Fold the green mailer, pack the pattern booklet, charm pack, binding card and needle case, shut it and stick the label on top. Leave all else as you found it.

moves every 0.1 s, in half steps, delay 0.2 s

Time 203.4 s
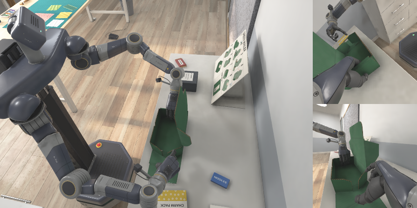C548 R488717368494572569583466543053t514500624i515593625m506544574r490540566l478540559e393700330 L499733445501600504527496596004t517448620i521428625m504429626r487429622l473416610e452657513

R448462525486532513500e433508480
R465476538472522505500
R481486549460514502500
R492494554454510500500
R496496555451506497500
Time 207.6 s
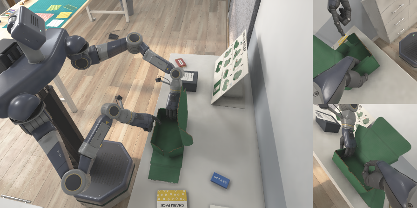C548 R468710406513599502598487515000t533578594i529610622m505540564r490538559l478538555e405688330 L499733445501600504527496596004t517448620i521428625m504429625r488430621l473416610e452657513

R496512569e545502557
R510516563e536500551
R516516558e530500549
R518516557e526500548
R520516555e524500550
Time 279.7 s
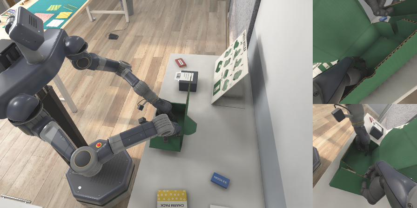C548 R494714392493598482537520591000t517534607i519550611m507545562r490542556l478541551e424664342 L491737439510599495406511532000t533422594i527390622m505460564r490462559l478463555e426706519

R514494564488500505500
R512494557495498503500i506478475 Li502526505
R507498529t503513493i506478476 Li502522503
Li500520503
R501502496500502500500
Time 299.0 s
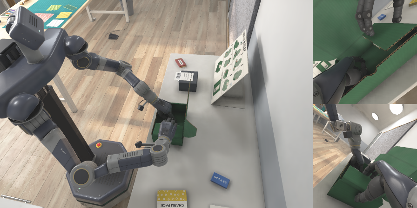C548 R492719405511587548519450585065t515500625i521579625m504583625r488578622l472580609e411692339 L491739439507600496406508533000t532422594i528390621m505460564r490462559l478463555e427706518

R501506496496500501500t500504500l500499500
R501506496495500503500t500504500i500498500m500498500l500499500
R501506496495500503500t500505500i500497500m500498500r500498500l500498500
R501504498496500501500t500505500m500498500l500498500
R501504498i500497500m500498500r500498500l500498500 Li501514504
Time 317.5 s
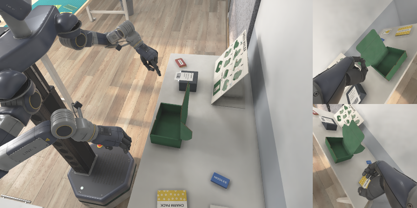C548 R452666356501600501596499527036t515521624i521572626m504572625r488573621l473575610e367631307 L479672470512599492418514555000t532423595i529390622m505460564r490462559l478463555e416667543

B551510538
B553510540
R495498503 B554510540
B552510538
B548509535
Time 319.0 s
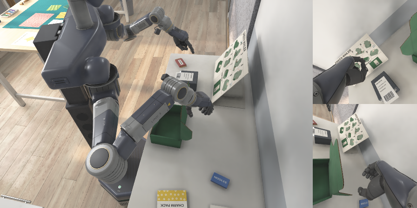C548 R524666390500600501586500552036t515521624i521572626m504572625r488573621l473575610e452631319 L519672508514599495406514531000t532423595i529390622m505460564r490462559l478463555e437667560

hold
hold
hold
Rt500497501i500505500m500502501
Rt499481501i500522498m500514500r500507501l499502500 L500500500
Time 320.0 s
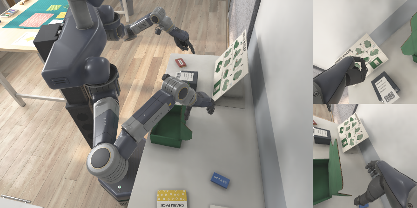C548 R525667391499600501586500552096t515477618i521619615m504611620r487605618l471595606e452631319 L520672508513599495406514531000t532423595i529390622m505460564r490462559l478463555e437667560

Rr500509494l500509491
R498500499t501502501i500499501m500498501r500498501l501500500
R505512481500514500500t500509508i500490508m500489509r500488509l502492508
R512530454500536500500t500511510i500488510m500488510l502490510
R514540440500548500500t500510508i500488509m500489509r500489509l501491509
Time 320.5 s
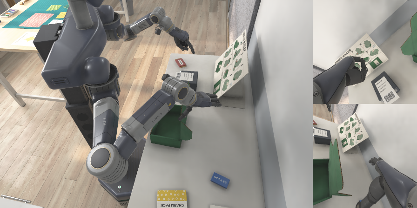C548 R525667390500600500586500551096t516465608i521628608m504628610r487628607l470623586e451632319 L520672508513599495406514531000t532423595i529390622m505460564r490462559l478463555e437667560

R515540438498548499500t500508504i500489507m500493505r500496503l500496503e480508499
R517540436498548501500t500505502i500494503m500495503r500496503l500495504e488506499
R517540436498550501500t500504502i500496503m500495503r500496503e496510501
R516540438498550499500t500504503e498514501
R516540438498548499500t500502501i500497501m500497501
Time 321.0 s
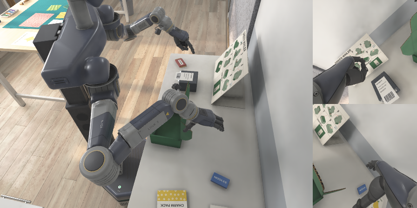C548 R530678373498600500600502508096t515479618i521612620m504614621r487615617l472611598e446635318 L520672508513599495406514531000t532423595i529390622m505460564r490462559l478463555e437667560

R516540438498548499500t500495497i500499500m500499500r500499500
R516540438500548500500t500501500
R516542438500548500500m500501500
R516540438498548501500t501503502e521516506
R516540438498548501500t500501501
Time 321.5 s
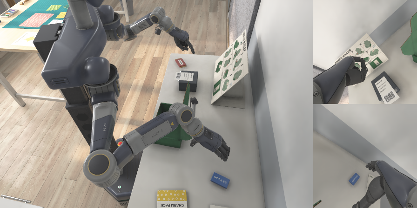C548 R535689357498600501594502466096t516479618i521610621m504611623r487612619l472609599e446640319 L520672508513599495406514531000t532423595i529390622m505460564r490462559l478463555e437667560

R516540438498548499500
R516542440498548501500
R516540438498548501500e538520514
R516538438498548499500e536516514
R516540438498548499500e539518517
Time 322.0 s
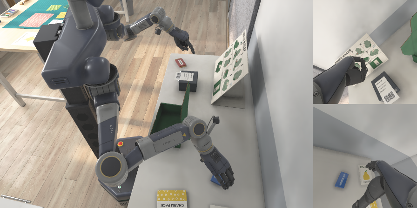C548 R540701340497600501568502427096t515482620i521610621m504611623r487612619l472609599e453647322 L520672508513599495406514531000t532423595i529390622m505460564r490462559l478463555e437667560

R516540438498550499500e542518520
R518540441498548499500
R518540439498548501500
R516540438498548501500
R516538438498548499500
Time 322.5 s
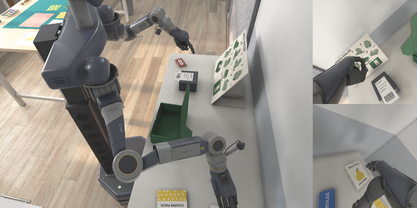C548 R546714321497600501523502403096t515482620i521610621m504611623r487612619l472609599e466653328 L520672508513599495406514531000t532423595i529390622m505460564r490462559l478463555e437667560

R516538438498548499500
R509526459498534499500
R502508486
R499498498
hold
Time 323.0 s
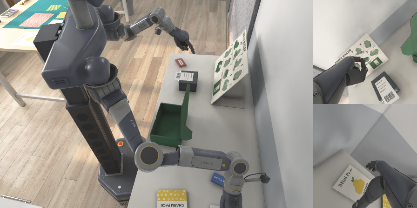C548 R550723307496600502485501401096t515482620i521610621m504611623r487612619l472609599e478655336 L520672508513599495406514531000t532423595i529390622m505460564r490462559l478463555e437667560

R498498501500500500500
hold
R500506500
R496526501500502500500e506506508
R493542502e507512512
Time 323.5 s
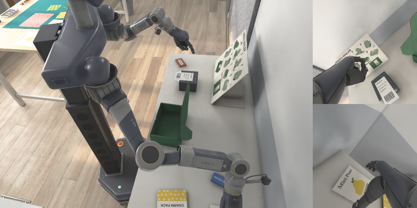C548 R550723306497600501484501401096t515482620i521610621m504611623r487612619l472609599e478655336 L520672508513599495406514531000t532423595i529390622m505460564r490462559l478463555e437667560

R494544500e509516515
R496538499
R496534501
R498530501
R498530501
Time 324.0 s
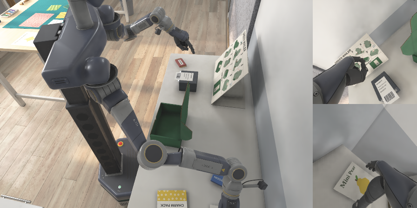C548 R549734306496600502483501401096t515482620i521610621m504611623r487612619l472609599e480659340 L520672508513599495406514531000t532423595i529390622m505460564r490462559l478463555e437667560

R498524499
R498522501502502499500
hold
Rm501499502
R496520501
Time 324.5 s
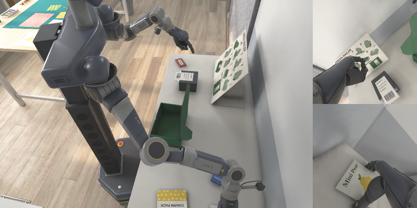C548 R549738306497600499483498402096t515482620i521610621m503612621r487612619l472609599e482661342 L520672509513599495406514531000t532423595i529390622m505460564r490462559l478463555e437667560

Rt501501500
Rt501506503i500496502m501497503r500495503l500494504
hold
R496520499i500496502m501496503r500495502
Rt501508503i500497502m501495503r500494501l500497502
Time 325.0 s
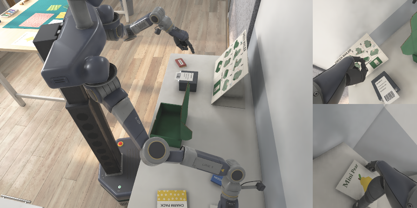C548 R549738306497600499483498402096t514483621i521609622m503612622r487610620l472606601e482661342 L520672509513599495406514531000t532423595i529390622m505460564r490462559l478463555e437667560

Rt501509503i500497502r500495500
R496522501i500496502m501495503r500495500l500498501
Ri500495502r500495500l500497502
Rm501494502r500499500
Rt501503501i500495501m501493502r500501500l500498501
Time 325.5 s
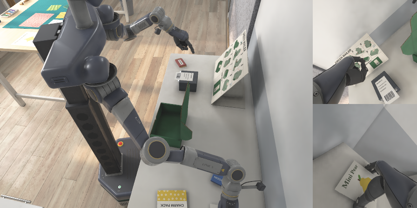C548 R549737306497600498483498402096t514484622i521605624m503612623r488601621l472601604e482661342 L520672509513599495406514531000t532423595i529390622m505460564r490462559l478463555e438667560

Rm501498500l500496502
Ri500494501m501499500l500495502
Ri500492501m501500500
Rm501501500l500497501
Ri500494502l500493502
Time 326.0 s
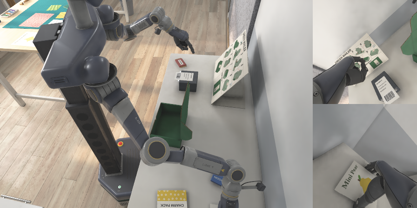C548 R549738306497600498482498402096t514483621i521604624m503611622r487602622l472593608e482661342 L520672508513599495406514531000t532423595i529390622m505460564r490462559l478463555e438667560

Ri500492502l500491501
Ri500492502l500492501
Ri500499501l500495500
Ri500500501l500495500
Ri501499501l500495500
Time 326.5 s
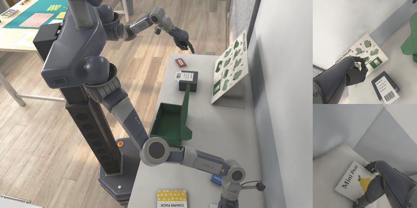C548 R550738306497600499483498402096t514483621i520605624m503612622r487602621l472583609e482661342 L520672508513599495406514531000t532423595i529390622m505460564r490462559l478463555e437667560

Ri501496501m501500500l500495500
Rl500495500
Rl500495500
Ri500497501l500495500
Rl500495500
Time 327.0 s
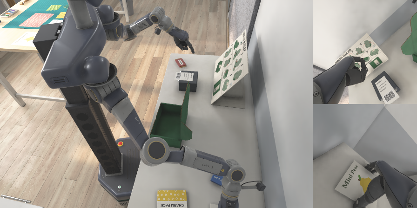C548 R550738306497600499483499402096t514484621i521606624m503612622r487603621l473576609e482661342 L520672508513599495406514531000t532423595i529390622m505460564r490462559l478463555e438667560

Rl500495500
Rm501500500l500495500
Ri501501500r500502500l499507501
Rt501508503i501499501m501499501l499535494
Rt501510504i501497501
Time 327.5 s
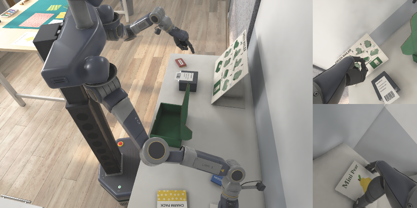C548 R550738306497600499483499402096t514484621i520606624m503613621r487603621l473568609e482661342 L520672509513599495406514531000t532423595i529390622m505460564r490462559l478463555e438667560

Rm501498501
R496522499t501510503m501497501r500499500
hold
hold
hold
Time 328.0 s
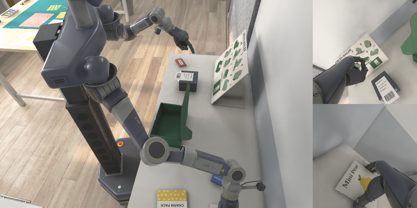C548 R550738306497600500482499402096t513485622i520606624m503613621r487604621l472603603e482661342 L520672509513599495406514531000t532423595i529390622m505460564r490462559l478463555e438667560

R496522499
hold
hold
R498522499
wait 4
R497508497
R497496497
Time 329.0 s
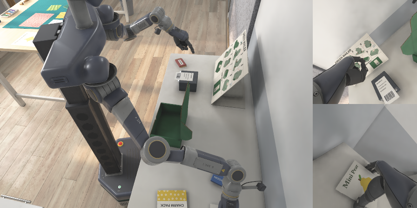C548 R550738306497600500482499402096t513486622i520606624m503613621r487604621l472603603e483661343 L520672509513599495406514531000t532423595i529390622m505460564r490462559l478463555e438667560

R499484498
R498472499
R496464501t500505501i500496501
R495460503e494480484
R498452501t500506502i499492503m500497502r500498500l501498501
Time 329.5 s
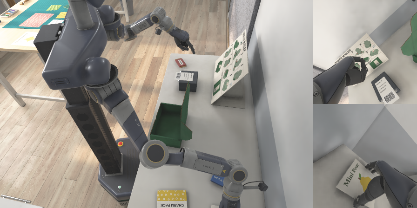C548 R550733306497600501482501402096t514490624i521607624m504610622r487604621l472603603e480659339 L520672508513599496406514531000t532423595i529390622m505460564r490462559l478463555e437667560

R498448499
R498466501
Rt501508502r500498500l500499501
hold
hold
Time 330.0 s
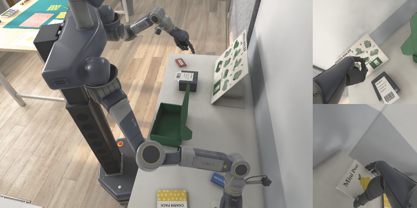C548 R550723306497600502482501402096t514490624i521605624m504608624r487602621l472602604e478655336 L520672508513599495406514531000t532423595i529390622m505460564r490462559l478463555e438667560

hold
hold
R498498501
hold
R498496501
hold
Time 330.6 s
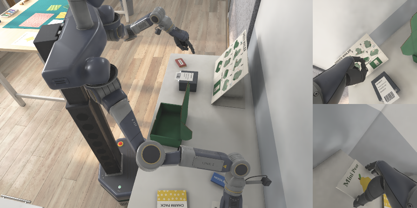C548 R550723306497600502483501402096t515490624i521606624m504608624r487600621l473600605e479655336 L520672508513599495406514531000t532423595i529390622m505460564r490462559l478463555e437667560

R498498501
hold
Rt499507502 B497497500
B487490501
B475480503
B466472504
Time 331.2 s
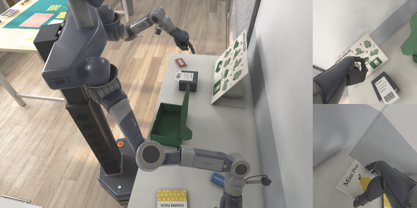C548 R549723306497600501483501402096t514489623i521605624m504608624r487600621l473600605e476655334 L520673507513599495406514531000t532423595i529390622m505460564r490462559l478463555e435667558

B462469503
B464472503
B473478503
B485488502
hold
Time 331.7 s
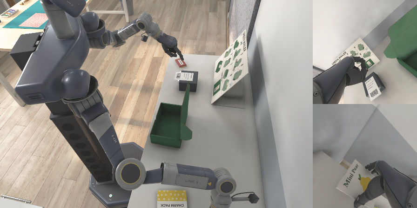C548 R534723290497600502484501401096t513490623i521605624m504608624r487600621l473600605e463655320 L502671492514599496406514530000t532423595i529390622m505460564r490462559l478463555e419667544

hold
Rt502508502
hold
hold
hold
